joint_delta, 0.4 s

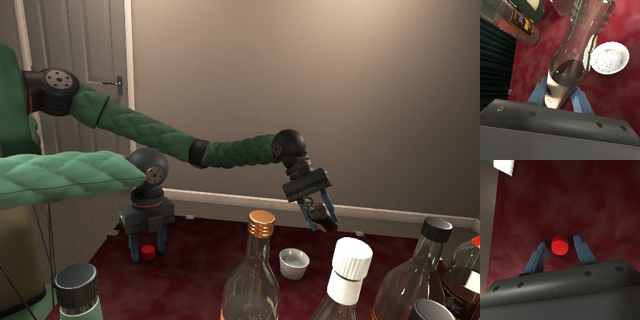R joints 88 4 -93 87 -92 87 -90, 715 255 16, 0 -1 -100, 11 99 -1, 52. L joints 48 52 -26 85 -126 70 -49, 964 588 102, 69 -5 -72, -64 -50 -58, 43. Torso joints 635. Camera 1262 -16 476, -66 66 -35, 68 73 9

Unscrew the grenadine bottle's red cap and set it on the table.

R520509519517515513531500 L502505485505474501494490
